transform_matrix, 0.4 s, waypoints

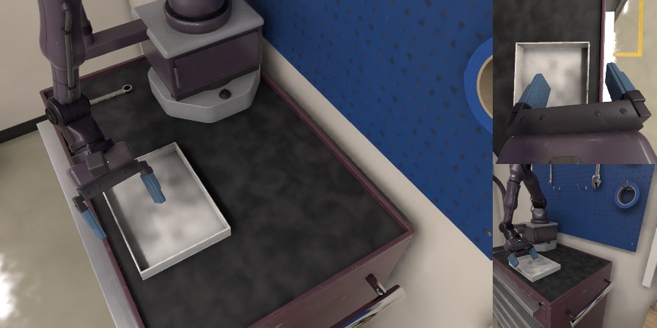R 279 -274 1029, 71 9 -70, 16 -99 4, 94. Camera 690 -290 1614, -54 30 -79, 50 86 -1
matrix: 0.684 0.162 0.711 0.279 0.142 -0.986 0.088 -0.274 0.715 0.041 -0.698 1.029; gripper: 0.094

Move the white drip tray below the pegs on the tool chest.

matrix: 0.714 -0.010 0.700 0.264 -0.008 -1.000 -0.006 -0.295 0.700 -0.001 -0.714 1.026
